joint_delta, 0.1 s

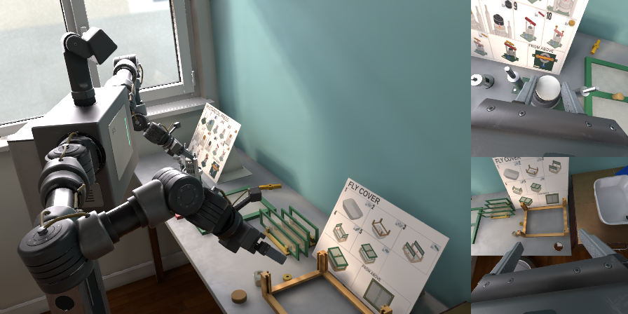R joints 89 80 -76 116 -60 4 -86, 524 -413 383, 55 38 -74, 57 -82 0, 110. L joints 28 102 -114 119 44 -27 -89, 250 644 155, 65 29 -70, 42 -91 0, 48. Torso joints 854. Base. Camera 498 -1289 1002, -2 91 -41, 100 -1 -7

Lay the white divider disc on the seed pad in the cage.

L500491499492502498502494 B500500500
